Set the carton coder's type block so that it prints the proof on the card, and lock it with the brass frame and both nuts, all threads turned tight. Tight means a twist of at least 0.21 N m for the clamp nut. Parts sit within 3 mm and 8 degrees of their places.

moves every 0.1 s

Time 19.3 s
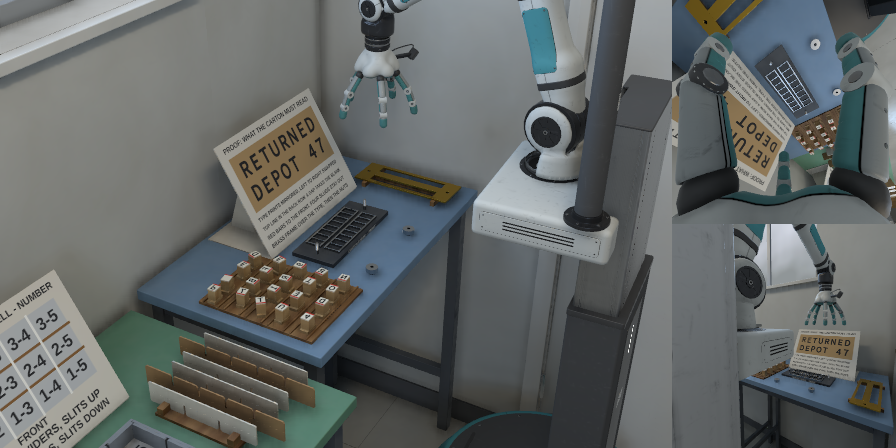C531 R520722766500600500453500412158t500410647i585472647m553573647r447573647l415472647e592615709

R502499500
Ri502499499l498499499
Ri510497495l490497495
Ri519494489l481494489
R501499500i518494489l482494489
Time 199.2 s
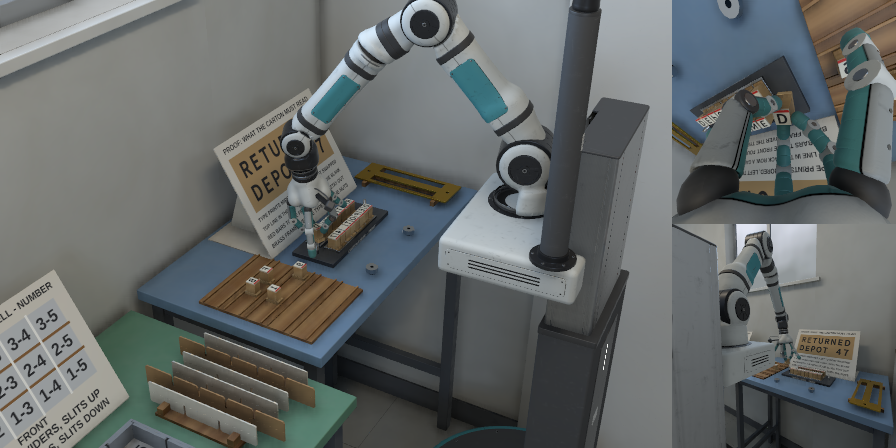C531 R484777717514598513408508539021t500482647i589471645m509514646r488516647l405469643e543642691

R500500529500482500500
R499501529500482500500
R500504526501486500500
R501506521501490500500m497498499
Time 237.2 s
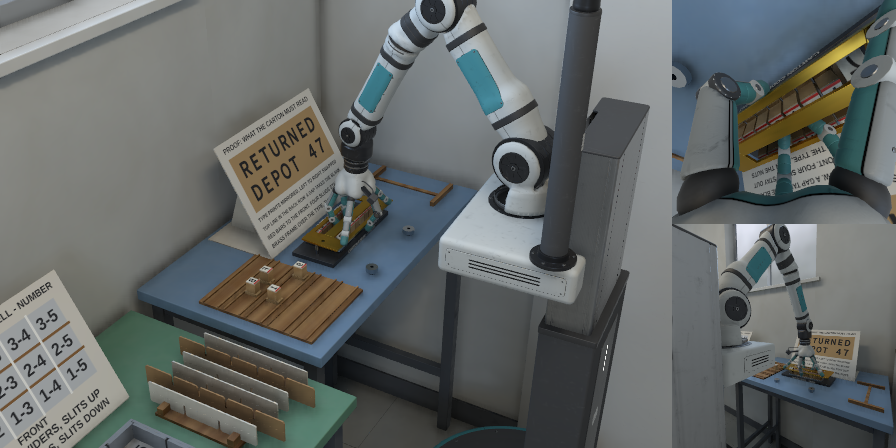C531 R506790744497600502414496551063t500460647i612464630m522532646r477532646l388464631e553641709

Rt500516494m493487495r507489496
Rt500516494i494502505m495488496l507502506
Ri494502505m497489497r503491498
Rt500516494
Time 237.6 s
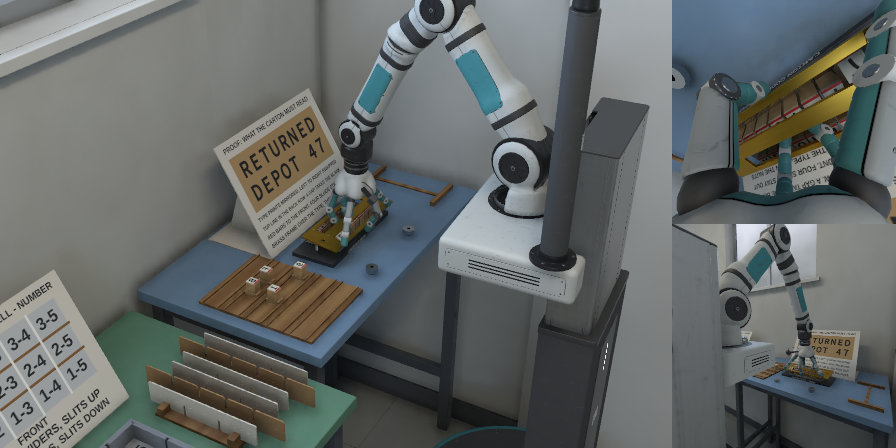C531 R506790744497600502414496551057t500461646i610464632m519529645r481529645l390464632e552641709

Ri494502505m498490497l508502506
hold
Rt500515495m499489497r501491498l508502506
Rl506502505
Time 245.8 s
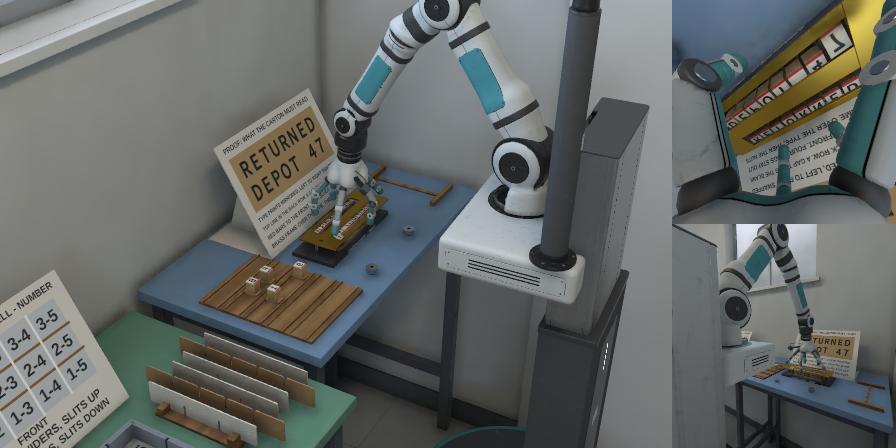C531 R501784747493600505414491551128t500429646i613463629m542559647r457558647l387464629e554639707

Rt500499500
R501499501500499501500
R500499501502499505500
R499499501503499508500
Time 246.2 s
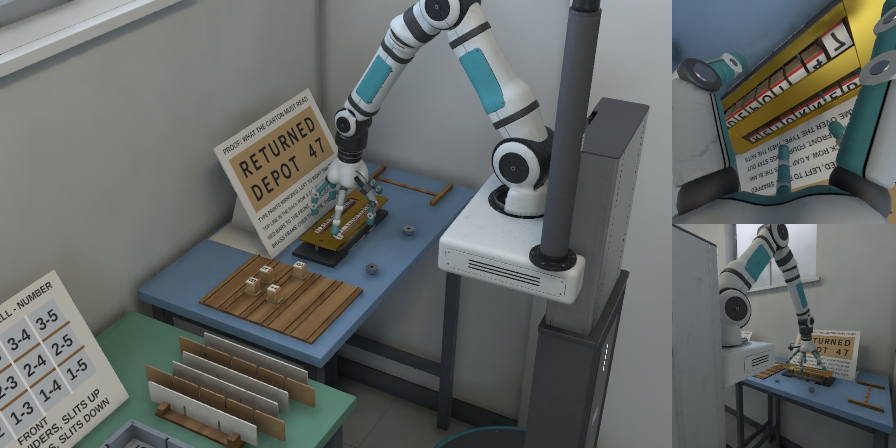C531 R500783747490599506414488550128t500428647i613463629m542559647r457558647l387464629e555639707

R498502501503499505500
R496505502
R496504502
R496501503
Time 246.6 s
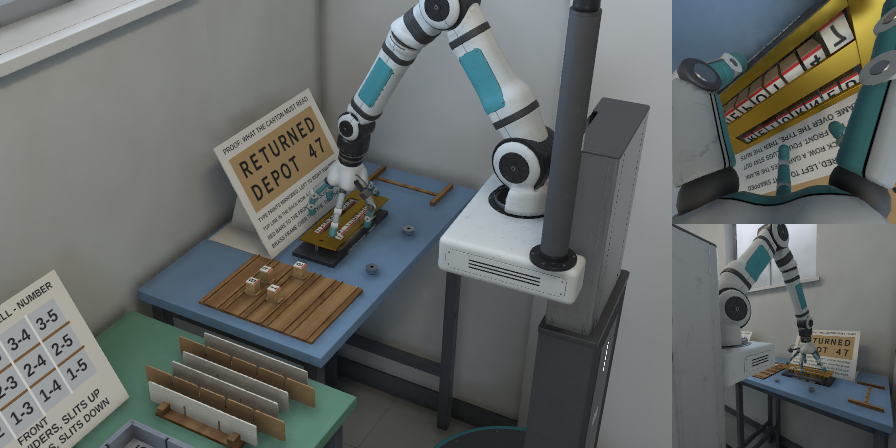C531 R499785748486599508414484549128t500428647i613463629m542559647r457558647l387464629e554640708

R497499503
R498499502
R501499500499500499500
R504500499497500497500t500503501
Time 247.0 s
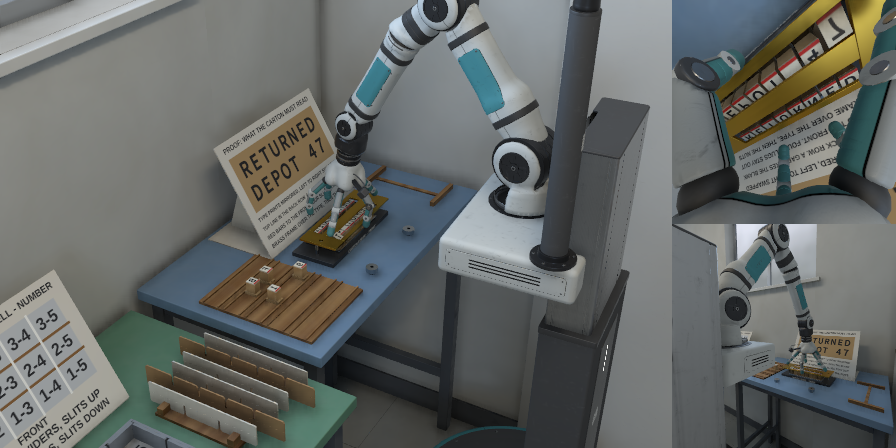C531 R498785749486599508414484549130t500425646i613463629m542559647r457558647l387464629e554640708

R506502497497500495500t500504501
R507505496497500495500t500502500
R506506497t500500499
R504507499t500499500
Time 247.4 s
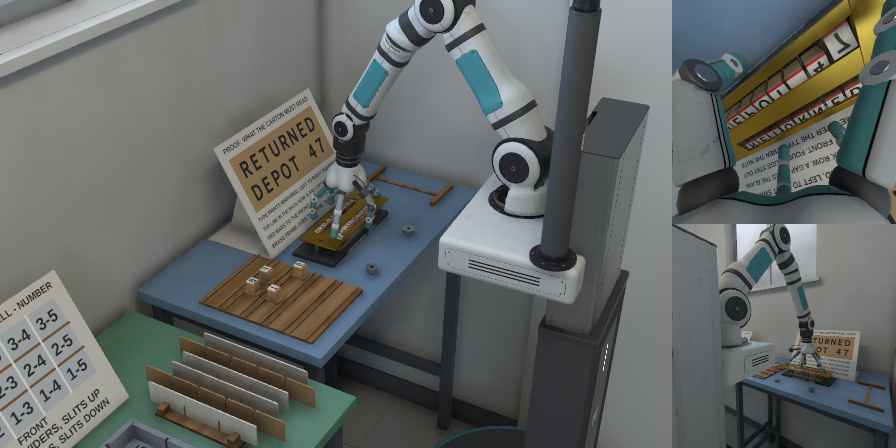C531 R500787747492600504413492549128t500428647i613463629m542559647r457558647l387464629e552642709

R503506499t500499500
R502505499
R501503500
R501502500
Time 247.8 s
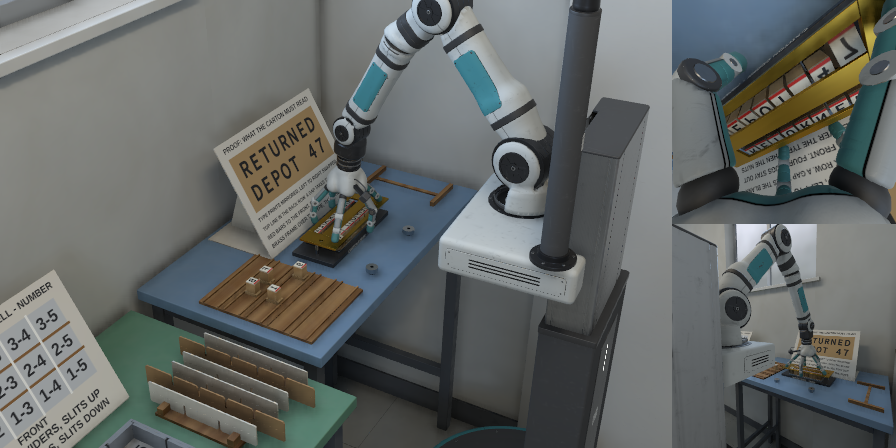C531 R500789747493600504413492549129t500427647i613463629m542559647r457558647l386463628e551643710

hold
Ri499501501
Rl502500502
hold
hold
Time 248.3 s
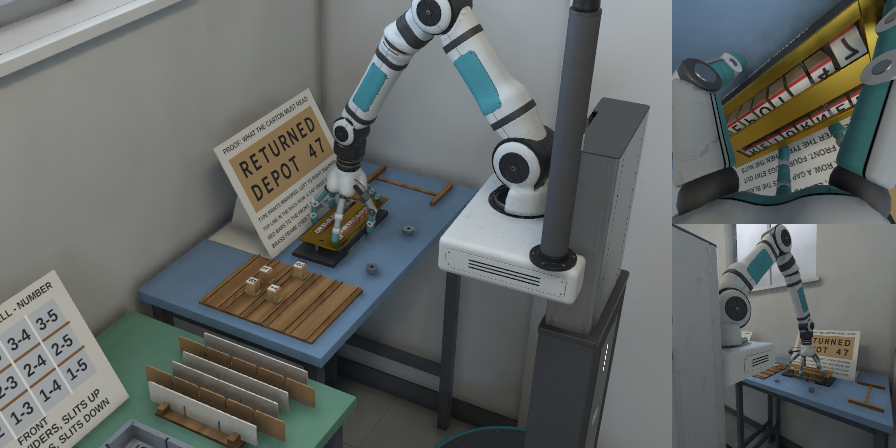C531 R500790747493600504413492549129t500428647i614463628m542559647r457558647l386463628e551643710

R501500500i498501502
R501499500t500502500i499500501m500499500r501499500
Rt500505500m498496500r503496500l501500501
Rt500509500m496493500r505493500
Rt500511500m494491500r506492500
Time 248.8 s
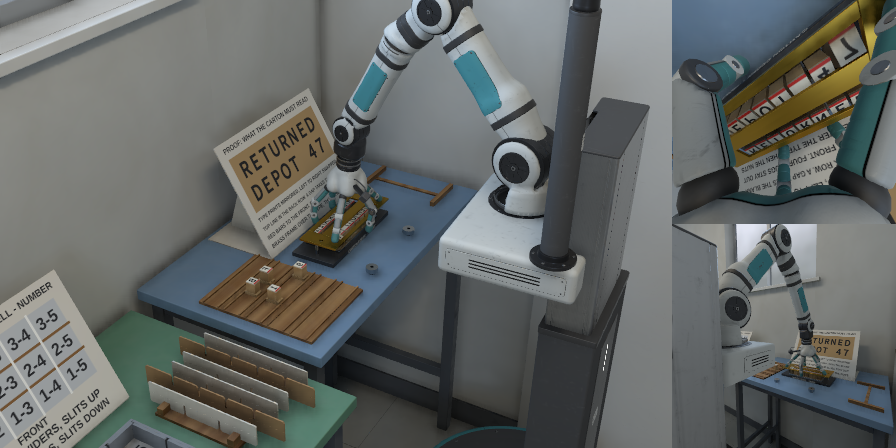C531 R500789747493600504413492549120t500432647i613463628m540555647r460555647l386463628e551643710

Rm493491500r507491500
Rt500505500m500501500r500501500
Rt500504500r499501500
Rt500497500m498496500r502496500
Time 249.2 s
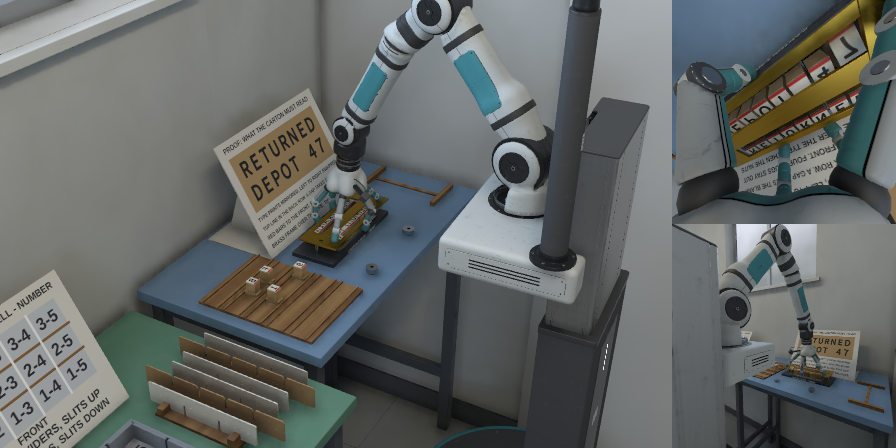C531 R500789747493600504413492549110t500440647i613463628m538553647r462553647l386463628e551643710

Rt500504500i495502505m492489499r508488499l504501503
Rt500514499i494502505m488482498r513481498l507502506
Rt500518498i494502505m488483498r512482498l506502506
Rt500523496i494502505m488481497r512480497
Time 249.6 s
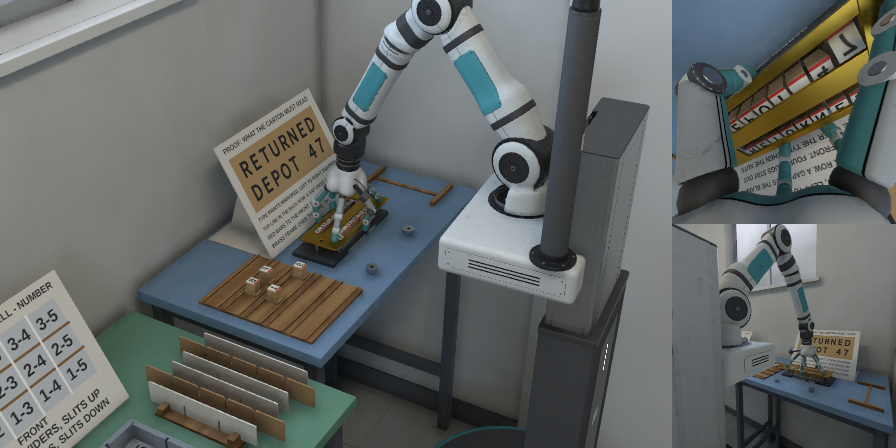C531 R500789747493600504413492549103t500440647i612464630m533549647r467549647l387463629e551643710

Rm489480497r510480497
Ri494502505m491480497r509479497
Rm492480497r508479497l507502506
hold
R502498500t500521497m493479497r507478497
R502495500
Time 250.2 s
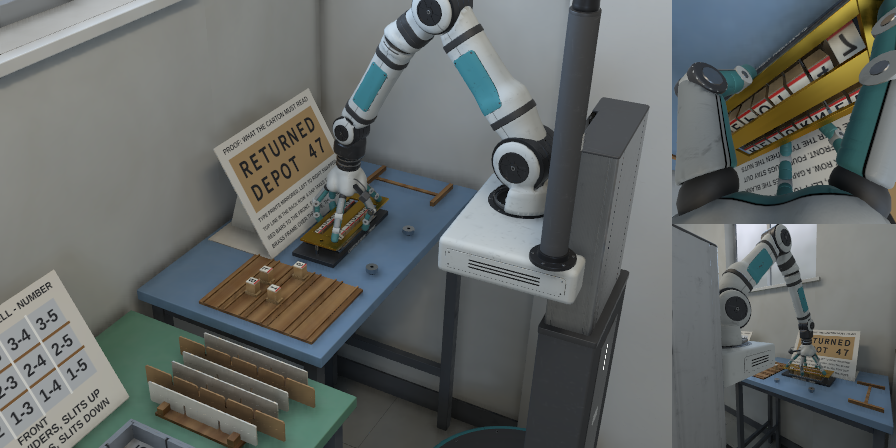C531 R500789747493600504413492549102t500441647i611464630m532549647r468549647l388463629e551643710

R501491500500500500500
R501486500i494502505m494479497r506478497
R502480501
R504477504500503500500
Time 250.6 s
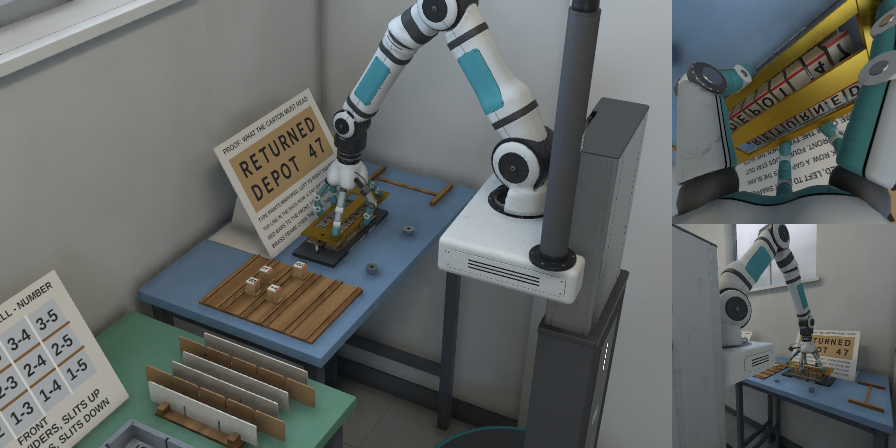C531 R501784747493600504414492550101t500439647i611464631m532548647r468548647l389463630e554640708

R513480516500511500500t500523496i494502505m495479497r505479497l506503505
R523488529499519500500
R530495537499525500500
R532498540500527499500m496479496r504479496
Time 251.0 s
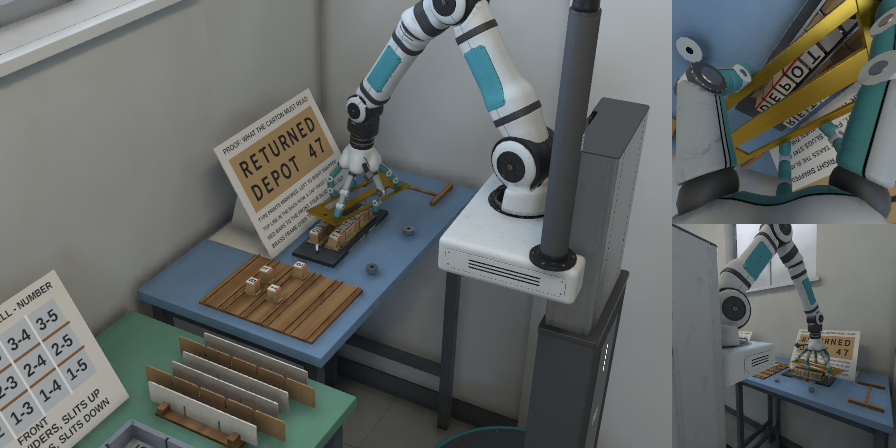C531 R511780760494600505432492573101t500439647i610464631m532547647r468547647l390464631e560638711

R533499541500528499500
R533499541500528499500m497479496r503478496
R533499540500528499500
R533499539500528499500
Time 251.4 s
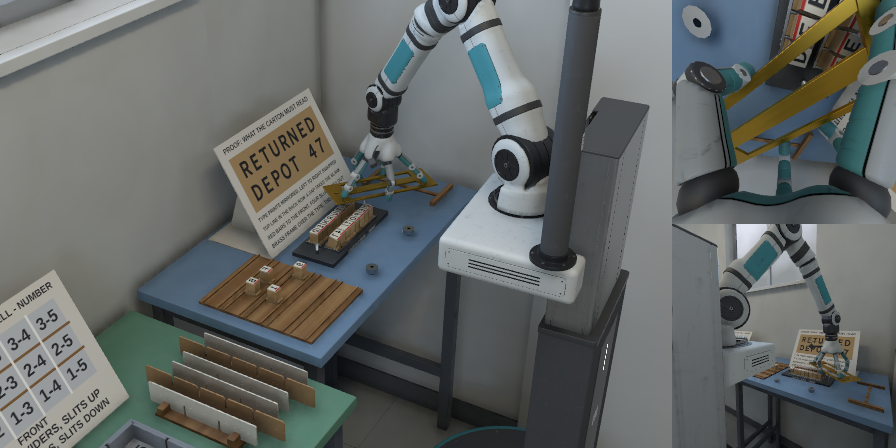C531 R523781776497600506464493593101t500438647i610463631m533547647r467547647l390464631e564640719

R533499540500528499500m498479496r502478496
R533499540500528500500
R534500540499528500500
R533500540500528499500
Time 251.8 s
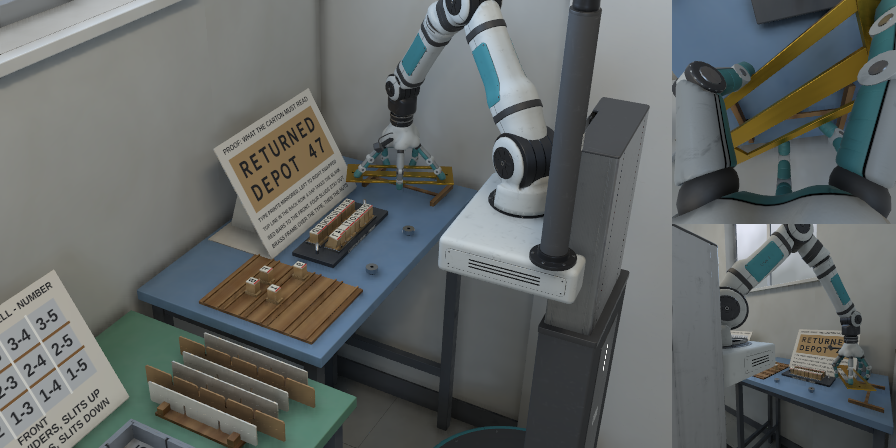C531 R537782794499600505506495600102t500438647i610463631m533546647r467546647l390463631e569645728

R529503538500527499500m499479497r502478497l506503505
R523508536500526500500
R510516528500523500500
R498522518500518500500m500479496r501478496
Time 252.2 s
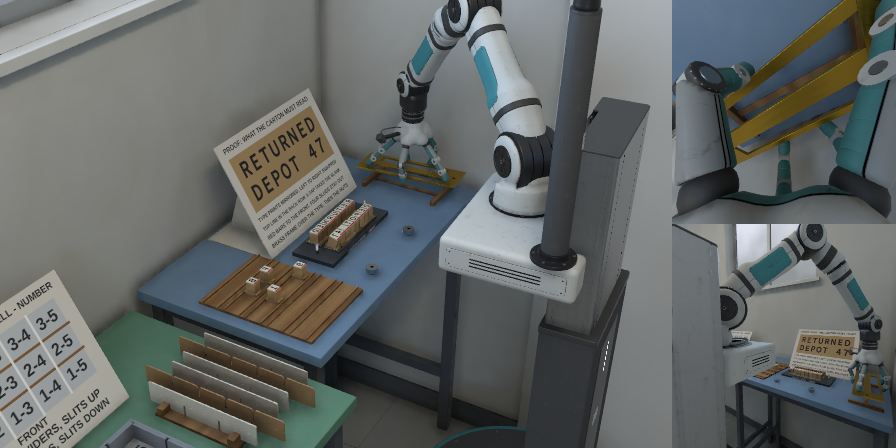C531 R547789810502600504547496588102t500438647i610463631m533546647r467546647l390464631e572653739

R493522507500510500500
R495517501501504500500
R498511499
R500506498m501479496r500478496
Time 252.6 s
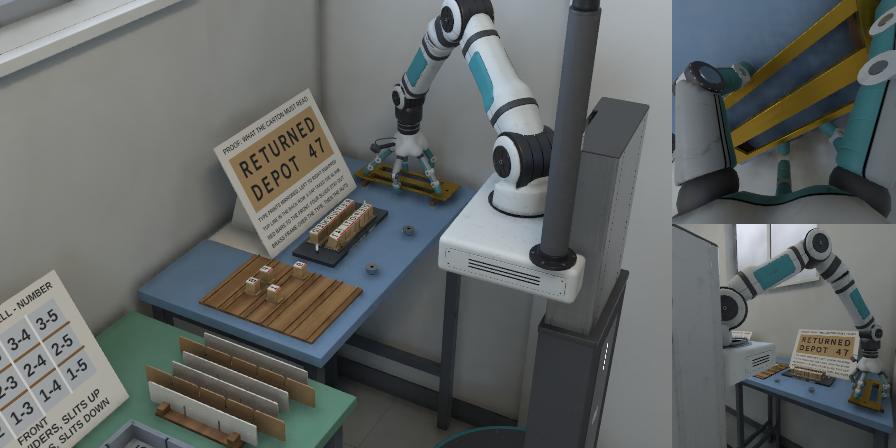C531 R545796812503600504553495585102t500437647i610463631m533546647r467546647l390464631e569660744

R500503499
R500501498
R500499498
R500502498t500519498i496502503m497486498r503486498l504502503
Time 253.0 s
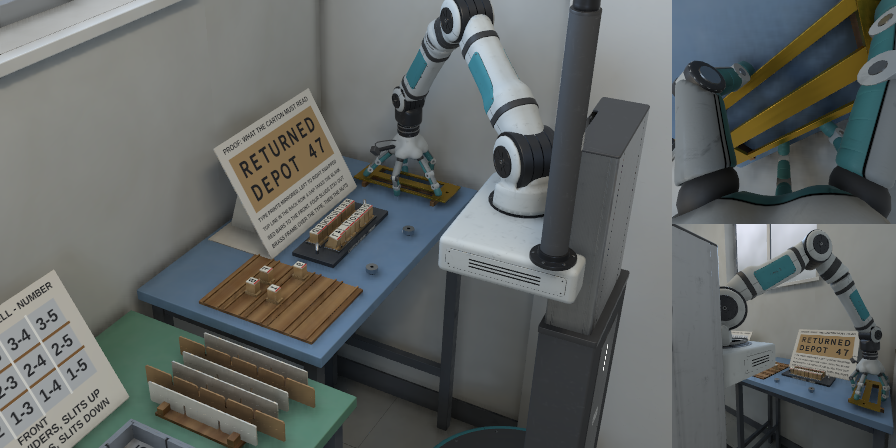C531 R545798812503600505552495585102t500437647i610463631m533546646r466546647l390464631e569660744

R500501499t500506500i499501501m500495500r500495500l501501501
Rt500499500i501500500m501500500r499500500l500500501
Ri500500501m501500500r499500500
Rm502500500r499500500l501500501
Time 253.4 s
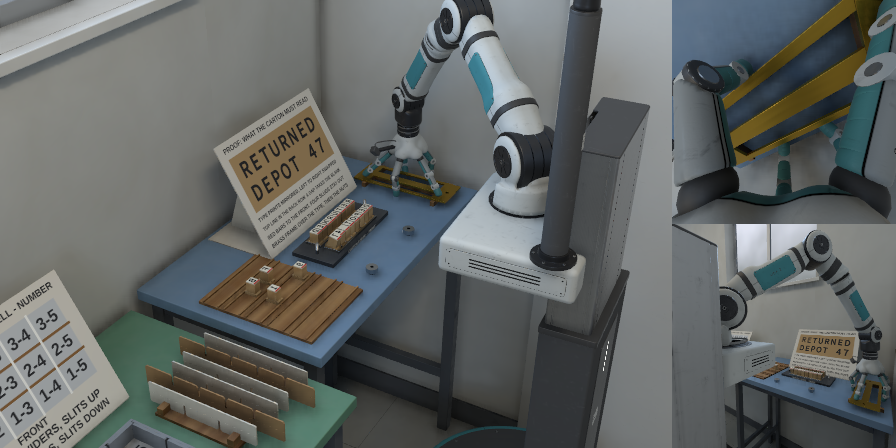C531 R545798812503600504552495585105t500435647i612463630m533547646r466548647l389463630e569661744

R501500498t500499500m502500500r499500500l499500499
Rt500498500i496501503m503502500r498502500
Rt500495500m505506500r495506500l500501500
Rt500497500i497501502m506507500r494507500
